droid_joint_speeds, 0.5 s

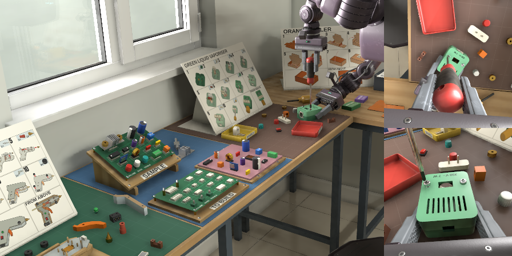R joints 61 46 -121 85 13 25 -125, 454 -68 758, 20 87 -45, 97 -23 -1, 66. L joints 110 6 -113 96 -67 18 104, 435 -27 956, -1 0 -100, 97 25 -1, 33. Torso joints 742. Base. Camera -827 1508 1478, 75 -56 -36, -62 -78 -6

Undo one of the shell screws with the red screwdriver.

[0.00, 0.00, 0.00, 0.00, 0.00, 0.00, 0.00, 0.49, 0.24, -0.12, -0.30, 0.02, 0.36, 0.21, -1.94, 0.79, 0.000, 0.000, 0.000, 0.000]
